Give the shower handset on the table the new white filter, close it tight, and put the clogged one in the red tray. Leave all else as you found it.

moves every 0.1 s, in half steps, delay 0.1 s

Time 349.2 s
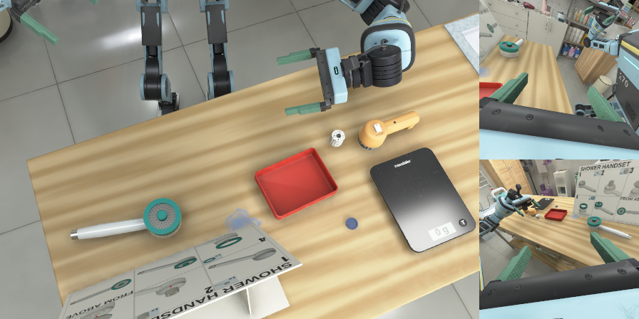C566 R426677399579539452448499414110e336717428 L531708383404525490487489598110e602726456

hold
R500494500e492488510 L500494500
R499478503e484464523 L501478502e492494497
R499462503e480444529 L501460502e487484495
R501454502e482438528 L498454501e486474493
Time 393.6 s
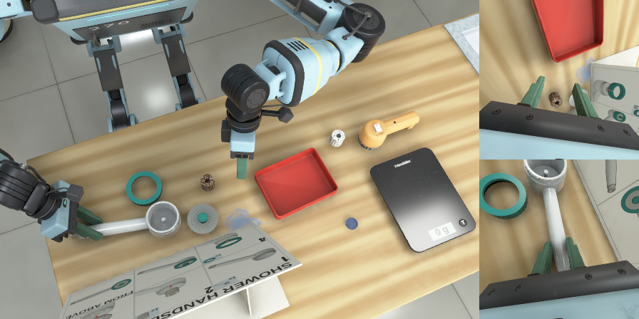C566 R432741310555582484516471406026e339720357 L514729346504594466498466406052e569692408

L606496535489454505500
L607500537498454505500
L606504539506456508500e530488579
L605508542512454512500e525484574
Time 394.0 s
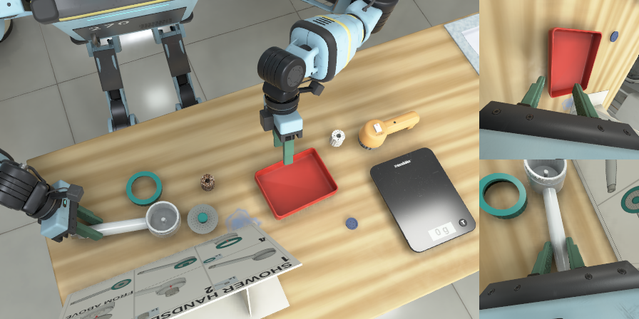C566 R432741310555582485517471406026e339720357 L536729354513592462531460414052e579692428

L602514545520452515500
L597518543528452518500
L586520539532452523500
L570520536531456523500
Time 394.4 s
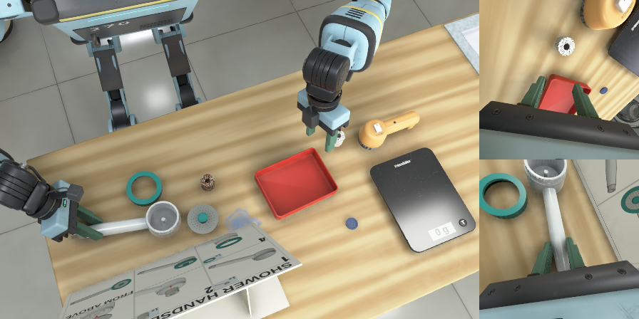C566 R432741310555582484517471406026e339720357 L558731364511598482564479426052e583690442

L548518528526464519500
L530512517518476511500
L511506506509488505500
L503500501503498501500
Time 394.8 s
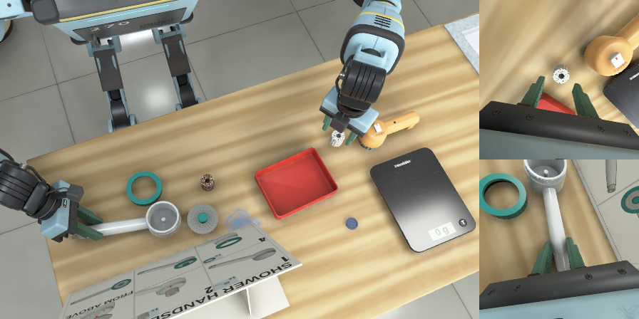C566 R432741310555582485517471406026e339720357 L567735369500600500581499441052e583690443

hold
hold
L506514504
L511528510
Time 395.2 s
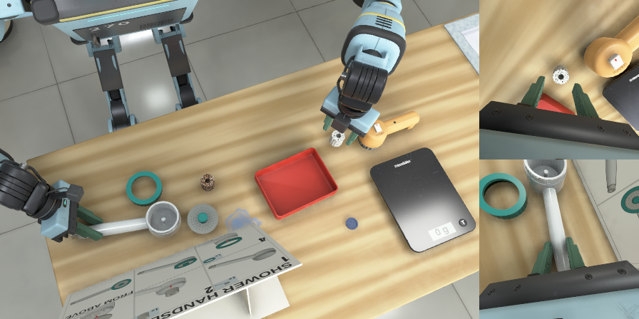C566 R432741310555582484517471406026e339720357 L567736370500600500581500441052e583690444

L510534508
L503528503
L500516500
hold
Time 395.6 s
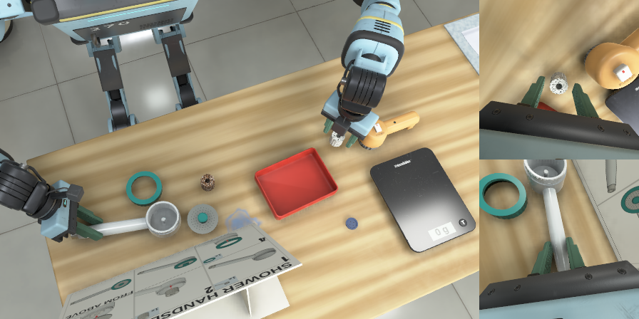C566 R432741310555582484517471406026e339720357 L568741371500600500581500441052e584692445

hold
L500500500
L500500500500500500460
L500500500500500500460
L500500500500500500460
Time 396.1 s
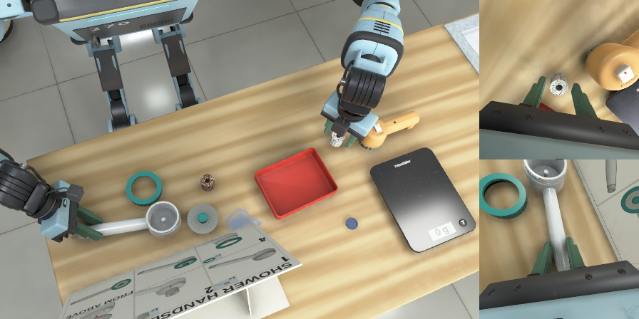C566 R432741310555582484517471406026e339720357 L568741371500600500581500441034e584692446

L500500500500500500466
L500496500
L500476500
L498456496497502497500
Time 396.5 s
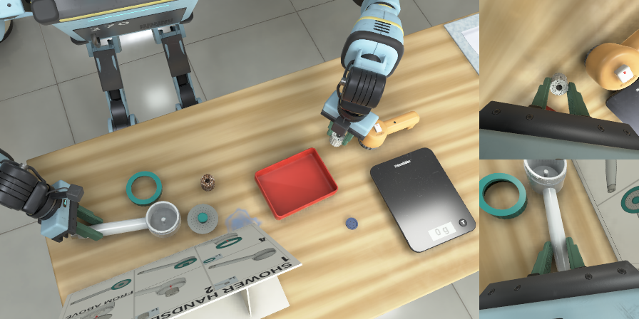C566 R432741310555582484517471406026e339720357 L568741371500600500581500441031e584692446

L485452476478510486500e501482502
L467456453461520472500
L445462437453524469500
L427468428455524474500
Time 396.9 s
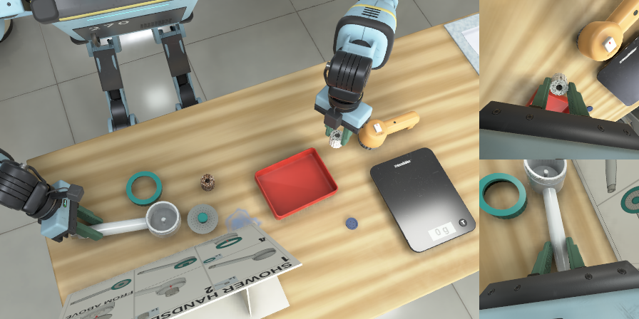C566 R432741310555582484516471406026e339720357 L564731364514597481573477436031e584689446

L416476428464524484500
L410482434471522489500e487508442
L406490440479520497500
L405492442485520500500
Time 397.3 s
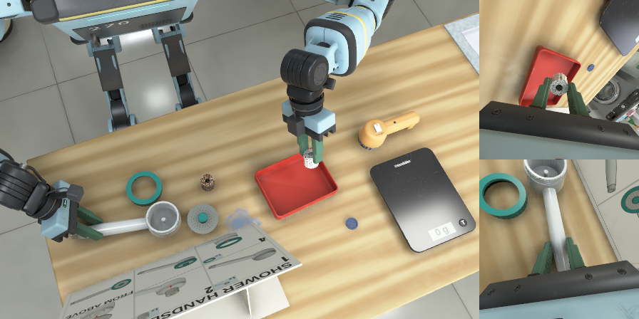C566 R432741310555582484516471406026e339720357 L546726349519587455558452434031e582691436

L404496445493518503500
L403500448500518504500e459508415
L400502451505518506500e455502417
L401502453510518507500e449502418
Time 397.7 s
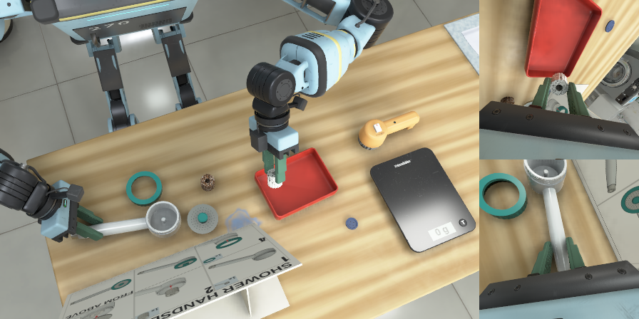C566 R432741310555582484517471406026e339720357 L526726337511586450549451428031e575693419

L401504457513516505500e439500416
L400506460518516505500e431498417
L399506463521516503500e423494419
L399506467525516502500e413490421
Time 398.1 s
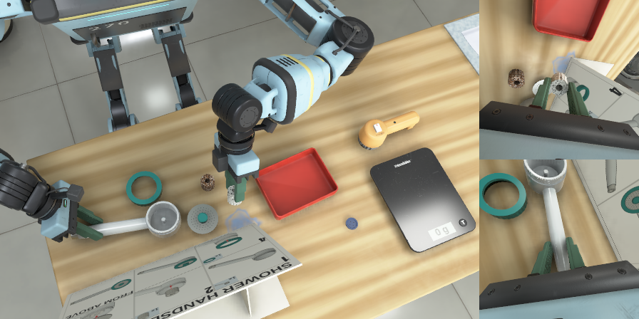C566 R432741310555582484517471406026e339720357 L504727327501591459542462417031e562693400

L398506470529516500500
L399506472532514498500
L404506478533514496500
L413504483531514495500
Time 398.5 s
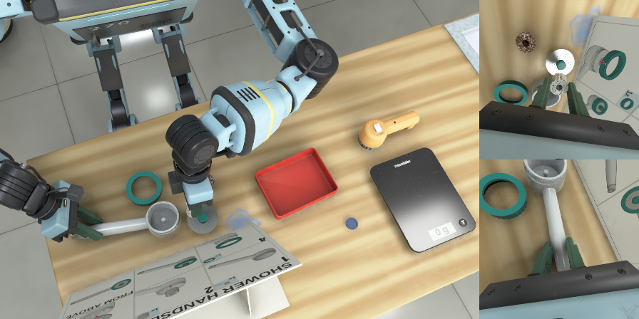C566 R432741310555582484517471406026e339720357 L483728320497598481532483407031e542691384

L430502486526512495500
L447502491520508495500
L470502496512504497500
hold
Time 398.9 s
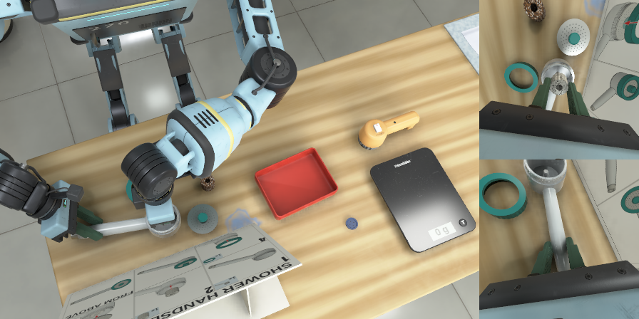C566 R432741310555582484517471406026e339720357 L469729317500600499524499403031e520687375

hold
hold
hold
L500516500
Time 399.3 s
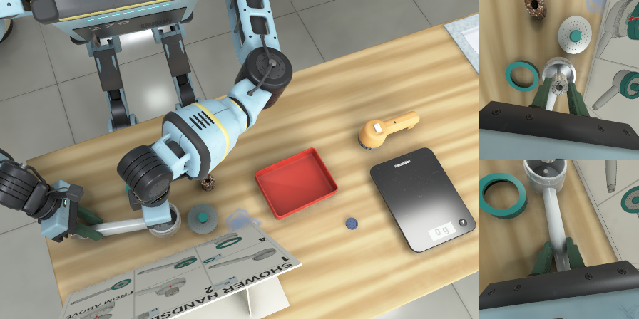C566 R432741310555582484517471406026e339720357 L468729317500600500524500403031e518687374

L500532500
L500534500
L499524498
L500524500
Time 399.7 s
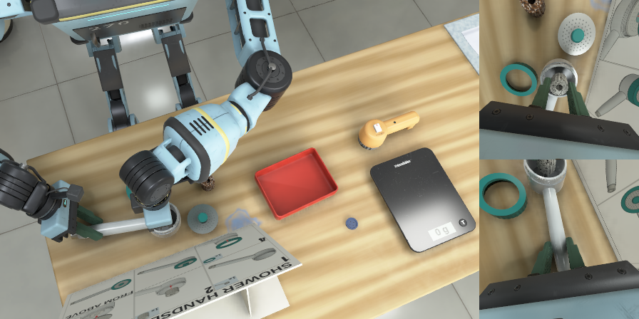C566 R432741310555582484517471406026e339720357 L468734317500600500524500403031e518690375

L500526500
L500524500
L500520500
L500512500
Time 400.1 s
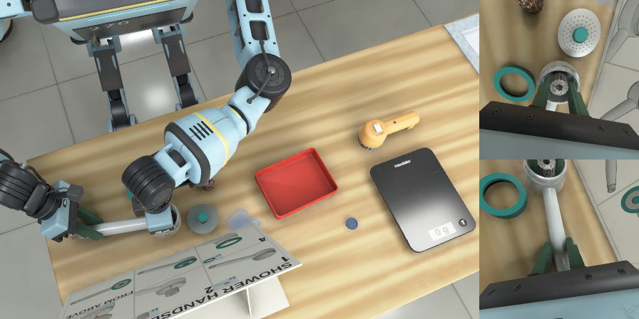C566 R432741310555582484517471406026e339720357 L468739317500600500524500403031e518692375

L500506500
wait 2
L500502500500500500510
L500502500500500500503
L500488500
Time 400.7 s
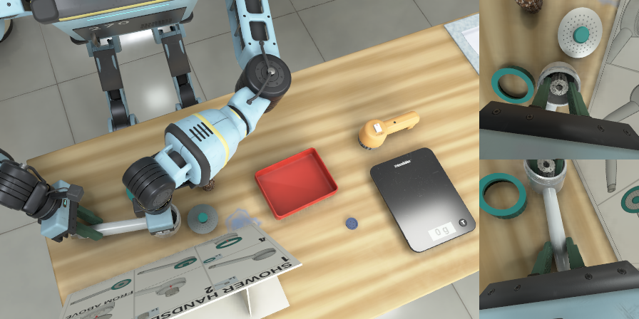C566 R432741310555582484516471406026e339720357 L468740317500600500524500403035e518693375

L500464500
L504456498496514500500
L510472498487538500500
L519488498481558498500
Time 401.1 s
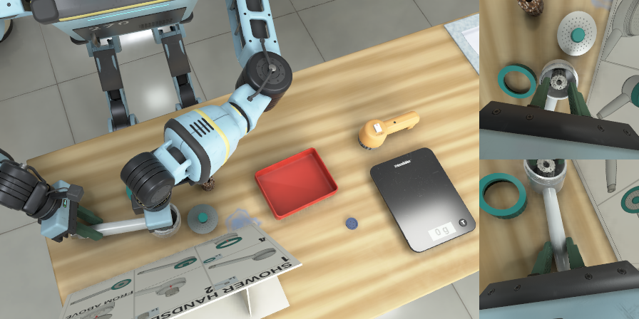C566 R432741310555582484517471406026e339720357 L469735317500600499520499402034e519690375

L526494499479568497500
L529496500477570493500
L529498500476568491500
L529498500476568487500
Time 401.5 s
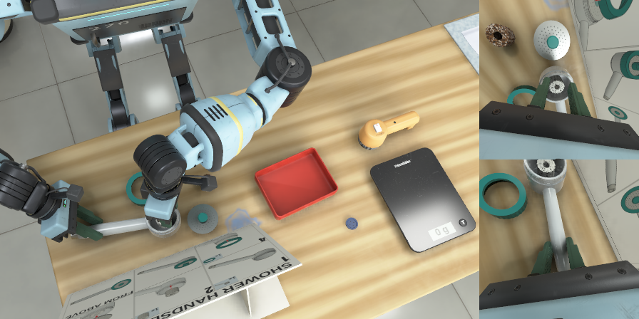C566 R432741310555582484517471406026e339720357 L474733317499599484474484405034e529690378

L531500501475568485500
L533502500476566482500
L533504500475566479500
L531506501475566474500
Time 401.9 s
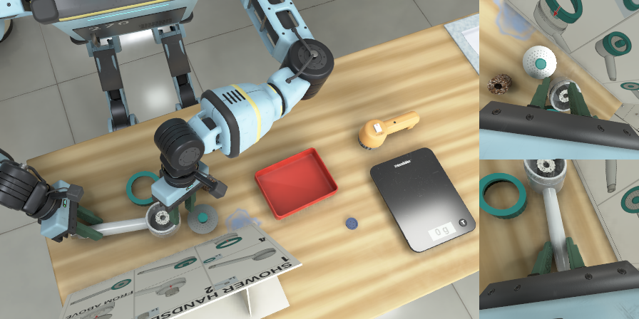C566 R432741310555582484517471406026e339720357 L480733317497594467430475434034e541690383

L529506502475564474500
L527508501476560471500e541492527
L524510500476554471500e532490523
L517508499479546474500
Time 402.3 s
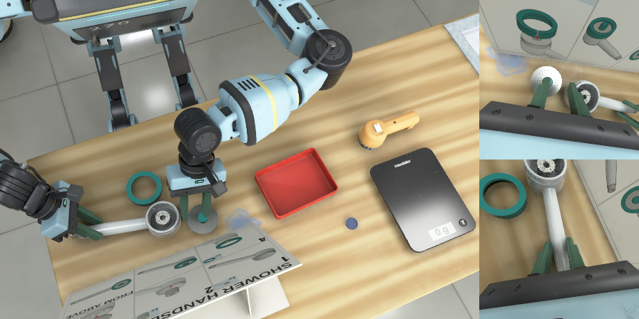C566 R432741310555582484517471406026e339720357 L487734318496588452404484478034e550689389

L513508499484538479500
L508506498489524485500
L504504500495510494500
L501502502499502498500
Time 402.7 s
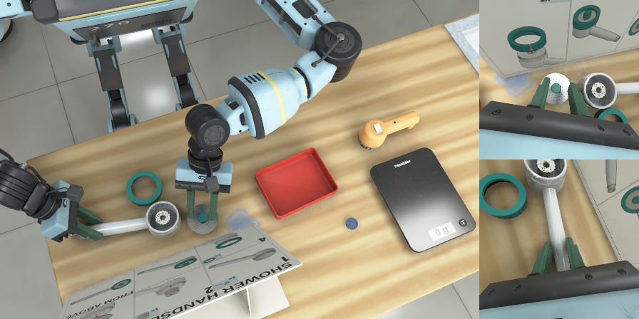C566 R432741310555582484517471406026e339720357 L490736317495582443400499507034e555688393

hold
hold
L499514498
L499528498
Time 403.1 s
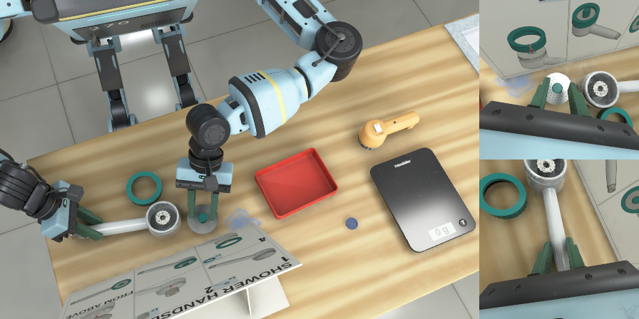C566 R432741310555582484517471406026e339720357 L490736317495582442400500508034e555688393

L500532500
L500524500
L501514502
hold
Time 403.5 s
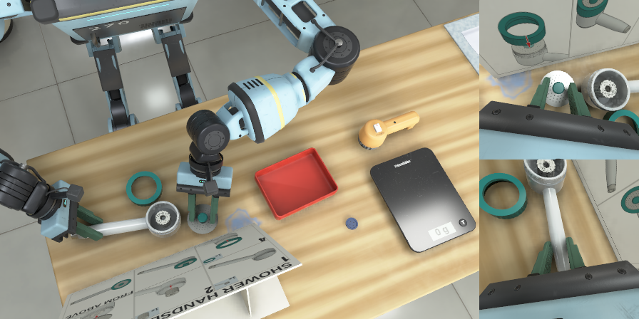C566 R432741310555582484517471406026e339720357 L490742317495582443400500508034e555692393

L500500500
hold
L500500500500500500466
hold
hold
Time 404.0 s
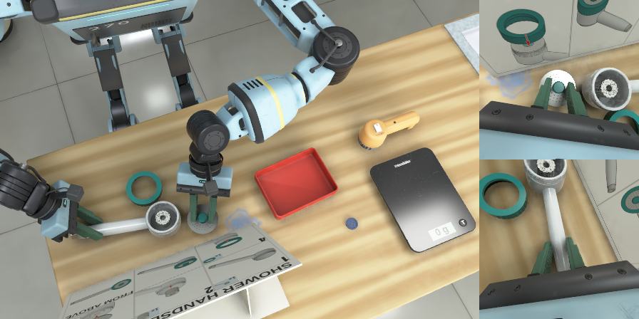C566 R432741310555582484517471406026e339720357 L490742317495582443400500508022e555692393

hold
L500496500
L500478500
L497454499500502500500
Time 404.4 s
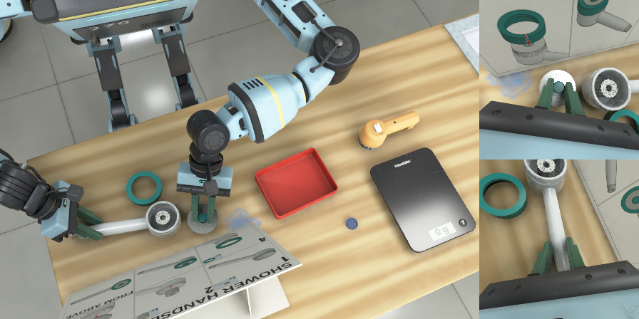C566 R432741310555582484517471406026e339720357 L490742317495582443400500508021e555692393

L477438497500506500500e491462489
L453436498500512500500
L430456497502514499500
L419484496500514500500
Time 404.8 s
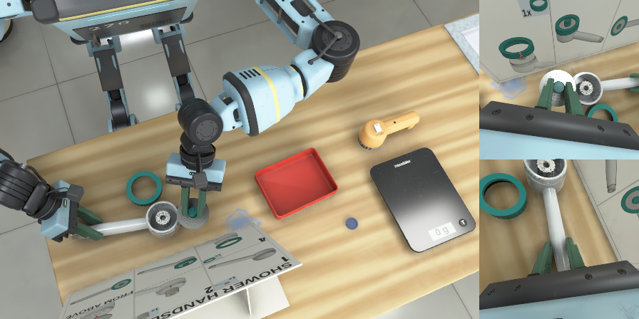C566 R432741310555582484516471406026e339720357 L483729317492582443401500514021e553685391

L423500496498514501500
L441506496500512500500
L468504497500506500500
hold
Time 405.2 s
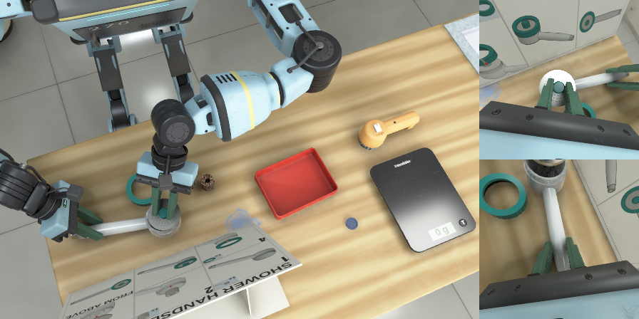C566 R432741310555582484517471406026e339720357 L469729316487582444403500523020e543685384

L500502500
hold
hold
hold
L500506500
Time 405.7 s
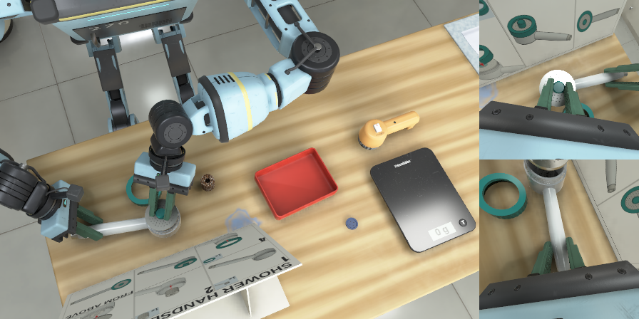C566 R432741310555582484517471406026e339720357 L468729315487582444403500523021e542686384

L498514501
L499520503e500504500
L501518502
L502510499
